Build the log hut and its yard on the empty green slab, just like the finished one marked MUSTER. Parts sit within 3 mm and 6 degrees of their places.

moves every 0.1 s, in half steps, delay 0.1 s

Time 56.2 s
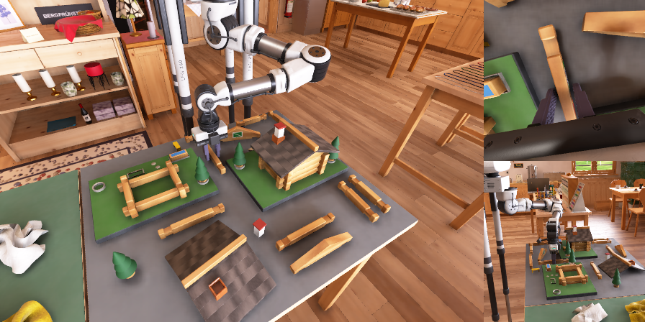C542 R476643409501600499588500547030e560571439

hold
R500500500
hold
hold
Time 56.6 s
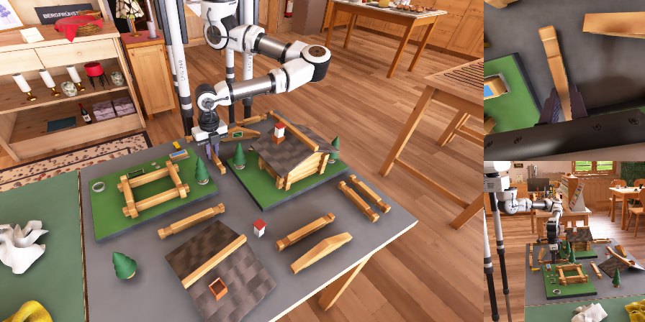C542 R476643409501600499588500547017e560571439

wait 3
R500472500e504492503
R496444497500496500500e501480497
R483438488500482500500e485480478
R465444477500466500500
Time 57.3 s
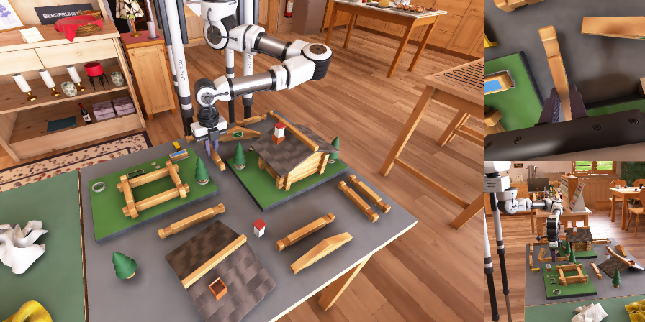C542 R476637409501600499587500549017e560569439

R448440465500452500500
R436432457500440500500
R432428454502434499500
R430434453500432500500
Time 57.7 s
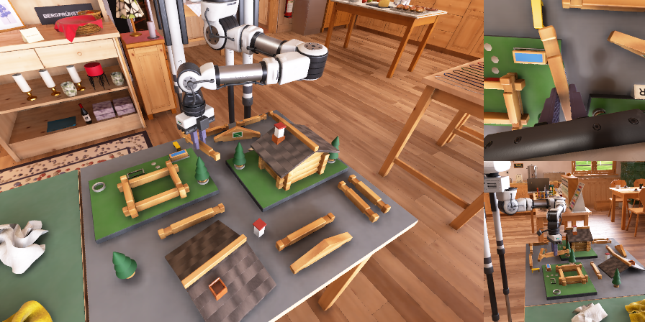C542 R466623402501600499566500575017e552565428

R429452451500430500500
R426476450500428500500
R424508450500426500500
R424538450498426501500e423520454
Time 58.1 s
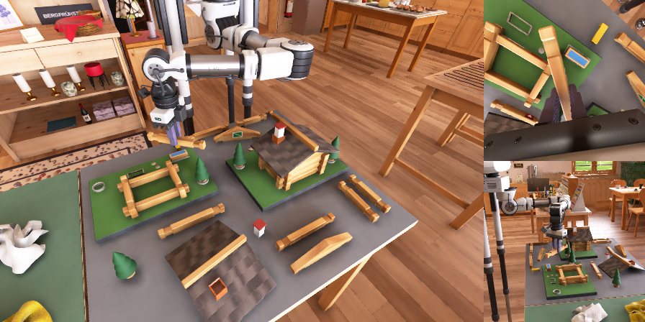C542 R450613392501600501519499598017e536559414

R429552451498430501500e429532462
R435550455498438501500e433532469
R448542465497450499500e445522477
R462532476497462499500
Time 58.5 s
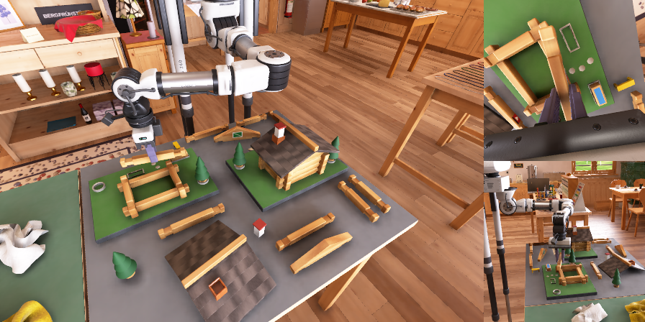C542 R434621381501600501468499595017e521564405

R481518487498480501500
hold
hold
R502500499500500500500
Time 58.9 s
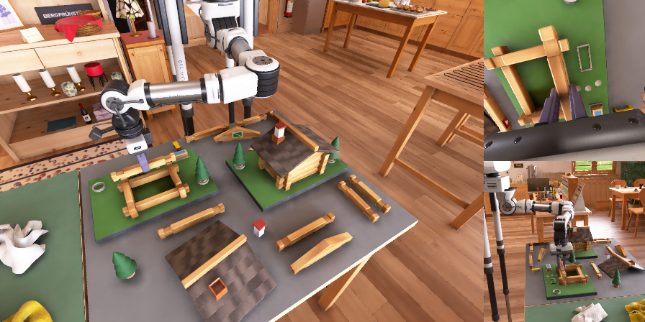C542 R429626378501600500452500587017e515566403

R500502500
R500510500
R501520502
R500524500
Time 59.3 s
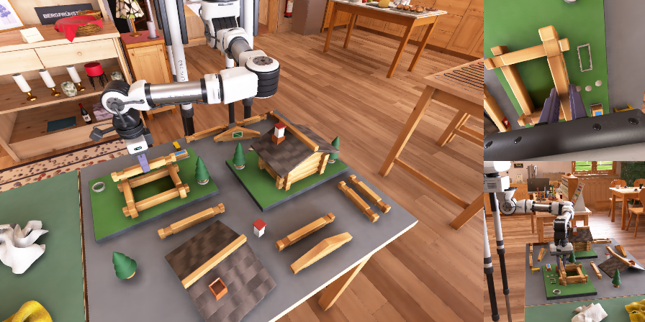C542 R429626378501600500451500587017e515567403

R500522500
R500518500
R500514500500500500513
hold
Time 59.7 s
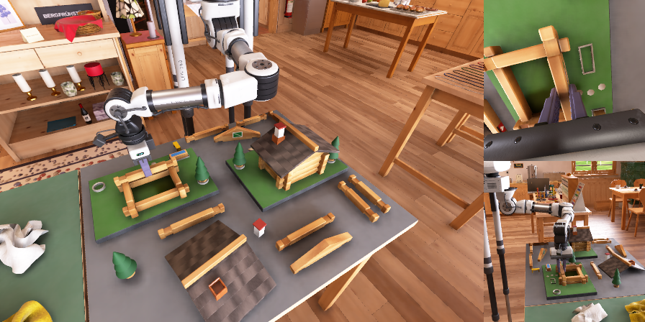C542 R429631378501600500451500587017e515569403

hold
hold
hold
hold
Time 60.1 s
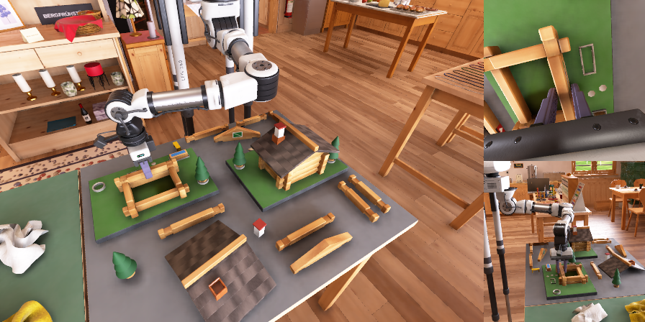C542 R429632378501600500451500587030e515569403

hold
hold
R500470500
R504440498
R523438492
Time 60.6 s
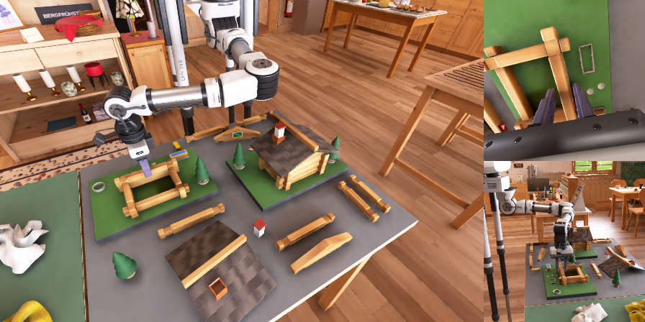C542 R429628378501600500452500587030e515568403

R546454481
R572466471
R590472465
R597474462
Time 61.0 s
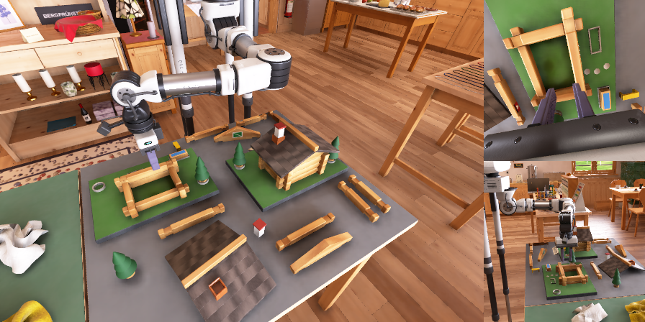C542 R441618373501600500452500587030e522562406

R599474461e561496536
R600476460e560496538
R599482461
R599494461
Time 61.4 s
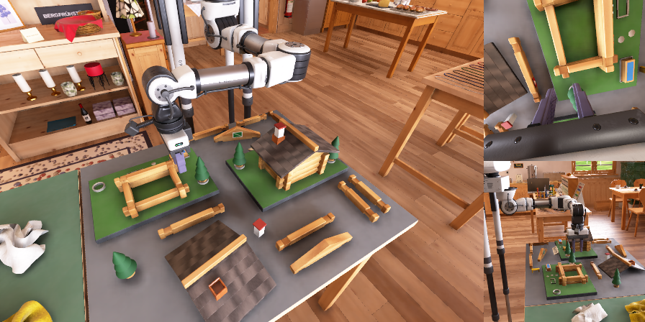C542 R463613365500600500452500587030e536560413

R600506458
R600518460498502501500
R599524461
R599526461
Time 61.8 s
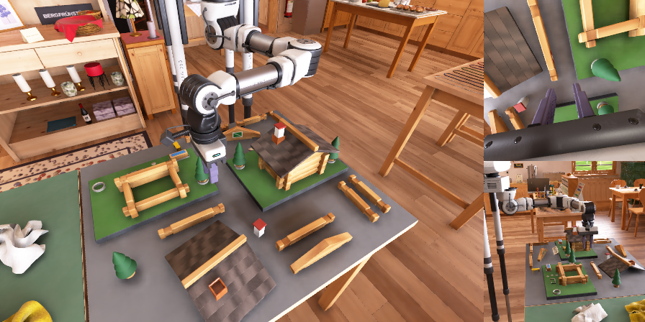C542 R485615356500600500452500588030e545560421

R599526461
R599526461
R599528461
R599528461
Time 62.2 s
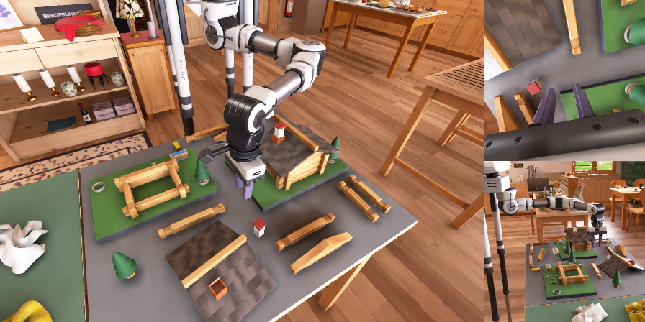C542 R506620348500600500452500588030e550563426

R597528462
R597530462499500498500
R595536462
R588536466
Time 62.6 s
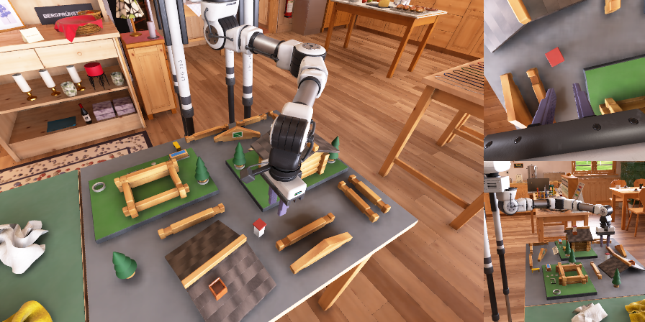C542 R527627340500600500452500588030e551565427

R581534469
R565528474
R546520481
R522510490
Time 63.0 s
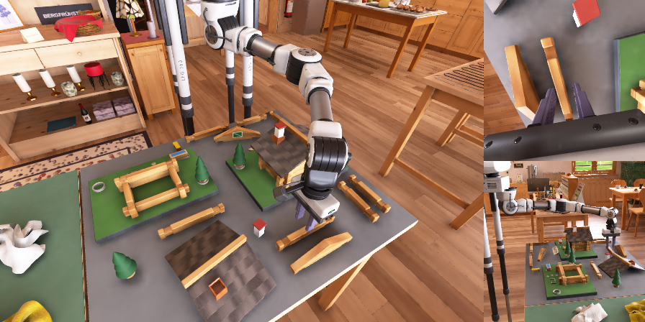C542 R543634334499600500452499588030e548568424

hold
R499500498
hold
hold
R498518501
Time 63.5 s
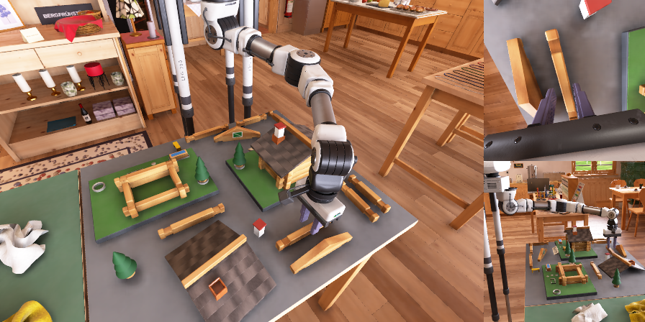C542 R545635333500600500452500588030e547569423

R498536501
R498540501
R500532500
R500518500
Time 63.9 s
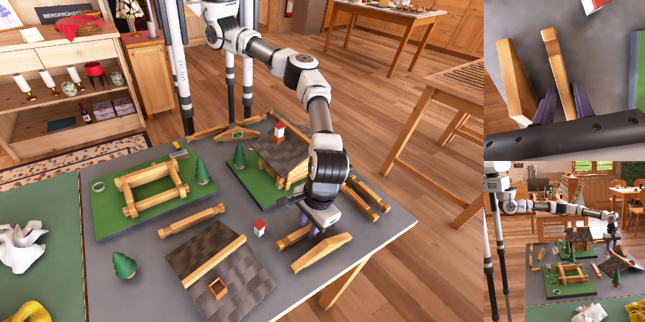C542 R545641333500600500452500588030e546571423

hold
hold
R500498500500500500470
hold
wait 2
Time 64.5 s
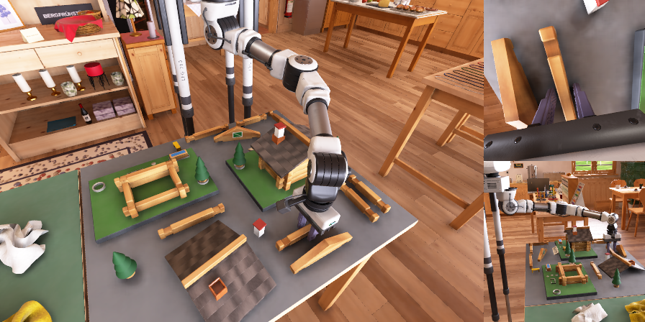C542 R545643333500600500452500588028e545572422

hold
hold
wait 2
R500472500
R498444501
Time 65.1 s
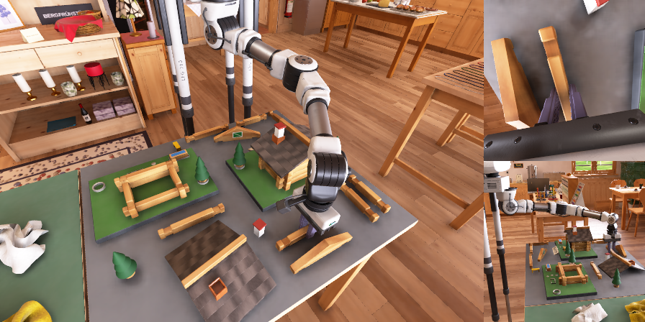C542 R545642333500600500452500588017e545572422

R485434505
R464440508
R446438512e509476505
R434432515
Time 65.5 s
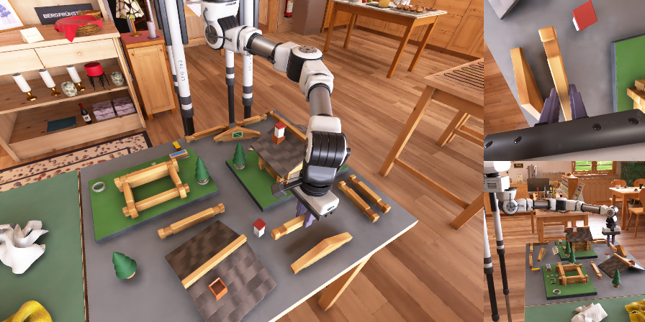C542 R540629334500600500452500588017e548566424

R421444519
R408464521
R400484522
R398496523
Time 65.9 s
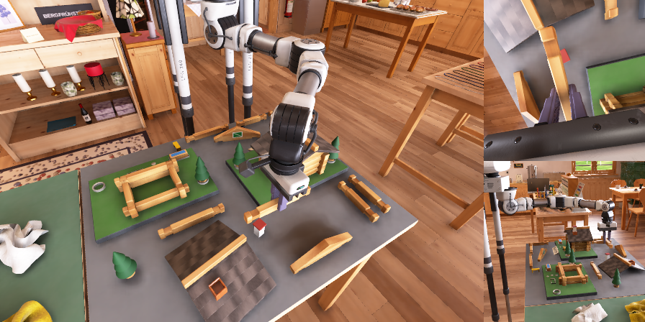C542 R522618338501600500452501588017e549561425

R396502524
R396504524
R396506524
R398506523
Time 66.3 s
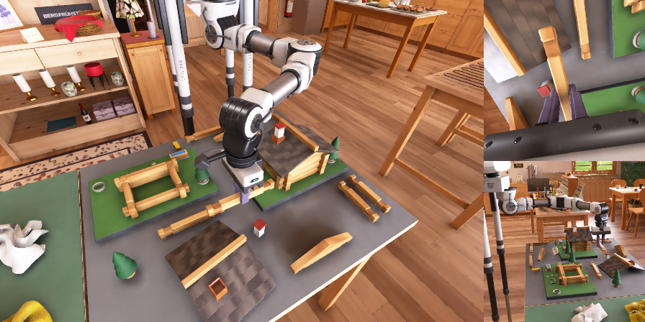C542 R499618343501600500452501588017e546561421

R396506524
R396508524e462516471
R396510524e456512467
R398510523501498502500e454508468
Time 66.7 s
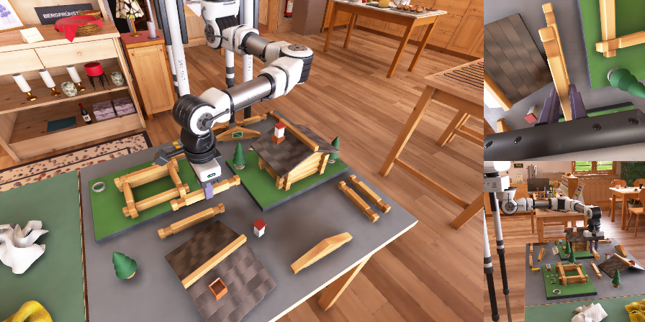C542 R477620348501600500452500588017e539563416

R398510523
R400510522
R405514522
R414516520
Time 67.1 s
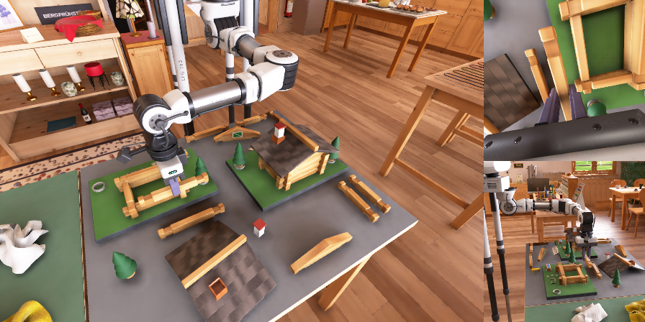C542 R455622353500600500452500587017e528564409

R432516516
R450514512
R474508506
R492502502
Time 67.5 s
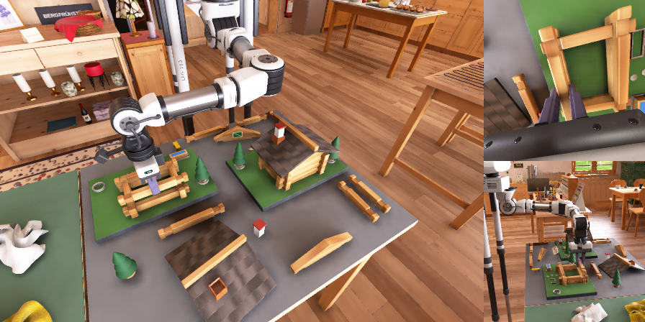C542 R441626356500600500452500588017e518566404

hold
hold
R500510500
R501520502
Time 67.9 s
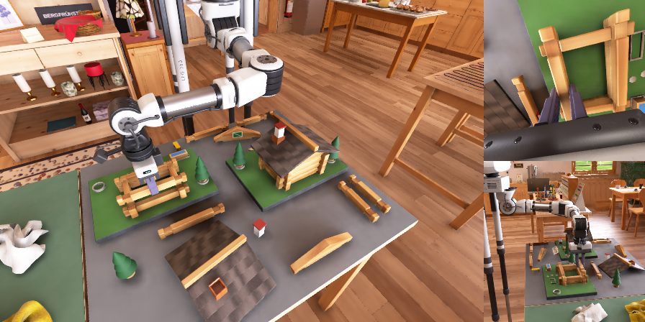C542 R441626356500600500452500588017e518566404

R501522502
R502520499
R502518499
R500514500499500498513
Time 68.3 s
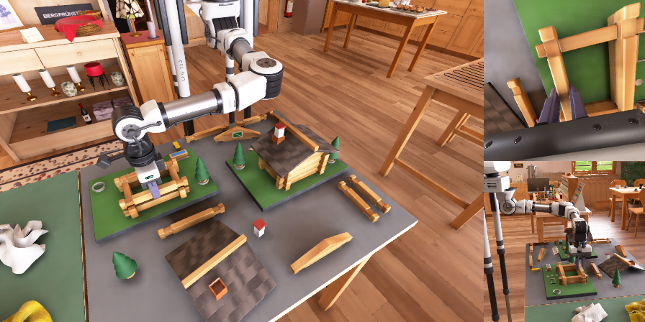C542 R441631356500600500452500587017e518568404

R500508500
R500502500500500500500
hold
hold
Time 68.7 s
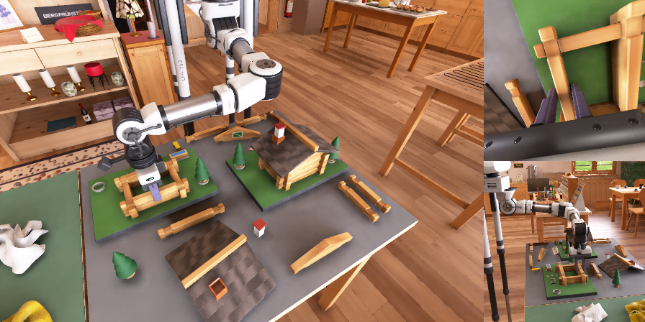C542 R441632356501600500452500588030e517569404

hold
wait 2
R500470500
R504442498
R522440496500494500500
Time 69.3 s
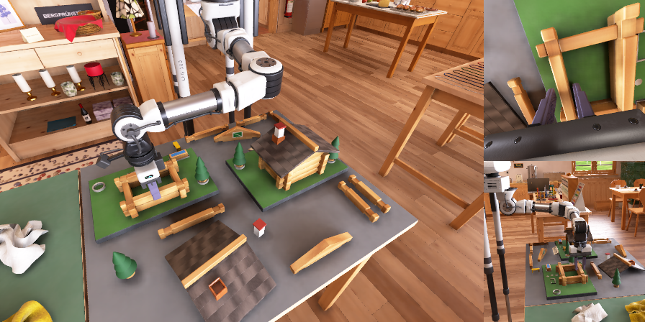C542 R441628356500600500452500588030e518568404

R547456491500486500500
R577478484500478500500e548498522
R596492479500472500500
R603500481500470500500
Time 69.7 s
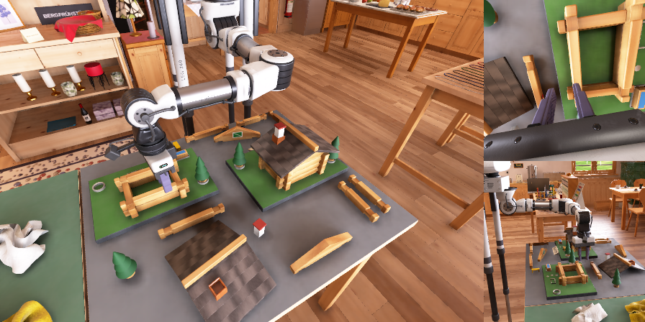C542 R454620354500600500441501581030e524563407

R606502482500470500500
R606502482502470499500
R607502483502468499500
R606502486500468500500
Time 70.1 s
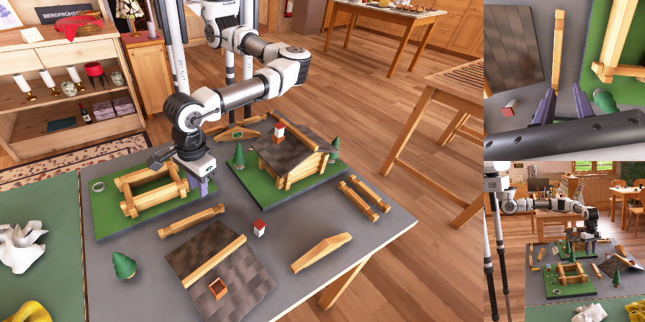C542 R477620350500600500424500565030e537564414

R607502488500470500500
R609502491500470500500
R608502494500470500500
R607504497499470498500
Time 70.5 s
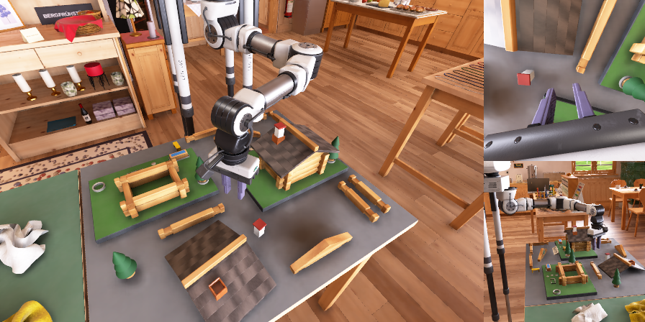C542 R500621348500600500411500546030e547563423

R607504499499470498500e533508538
R608504500500468500500
R607506503500468500500
R607506508500470500500
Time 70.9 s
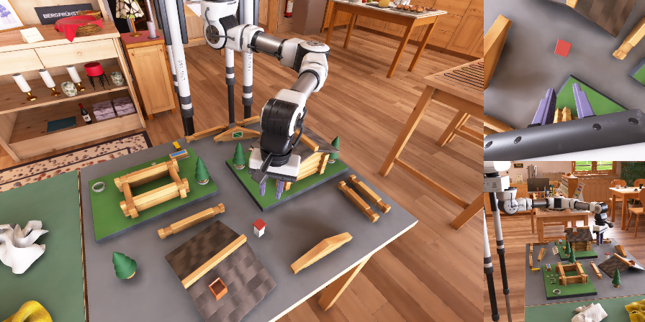C542 R524621348500600500403500524030e555565431

R606506510500470500500
R605506513499470498500
R606508515499470498500
R604514515500470500500
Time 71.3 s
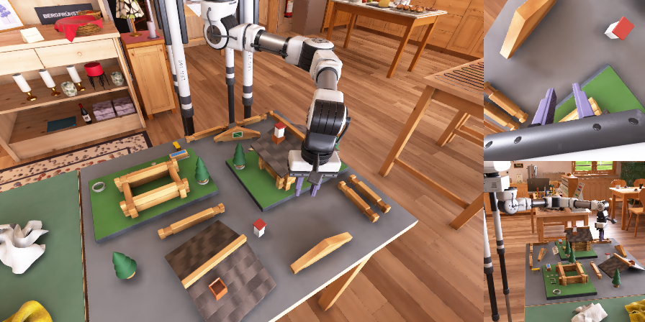C542 R547623351500600500400500501030e560565439

R603522518500470500500
R601530519499470498500
R600532520499472498500
R593532521500474500500
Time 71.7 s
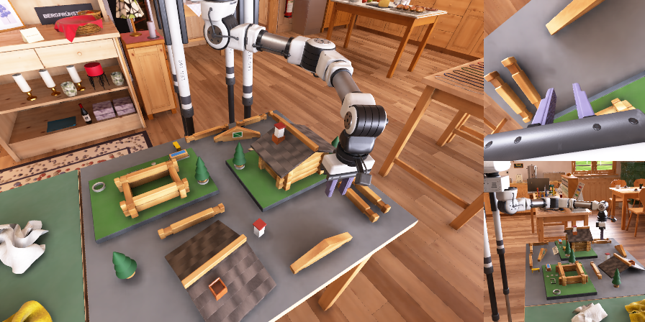C542 R569628355500600500402500478030e563566444

R584530518500476500500
R567524515499480498500
R549518510499486498500
R527508505
